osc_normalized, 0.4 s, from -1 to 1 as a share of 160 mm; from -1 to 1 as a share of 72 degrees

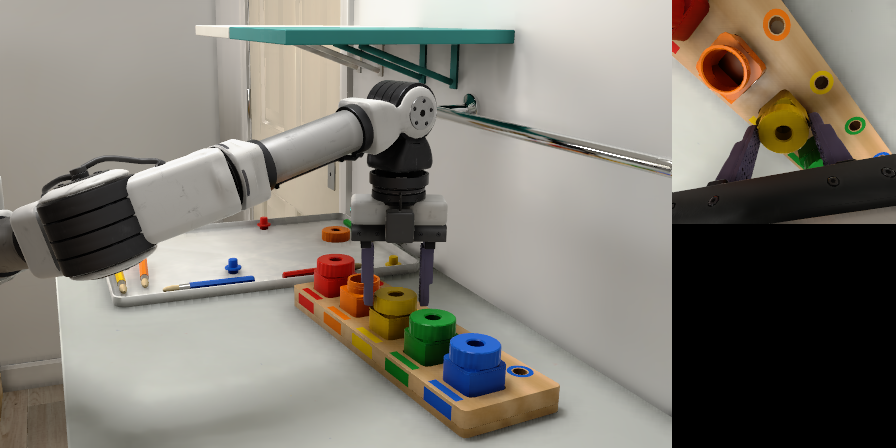R 744 -235 78, 0 -1 -100, 92 -39 0, 56. Base. Camera 355 -1025 402, 35 90 -26, 93 -36 1

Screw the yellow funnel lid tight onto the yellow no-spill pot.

[-0.001, 0.000, 0.000, 0.001, 0.000, -0.003, 0.09, 0.000, 0.000, 0.000]
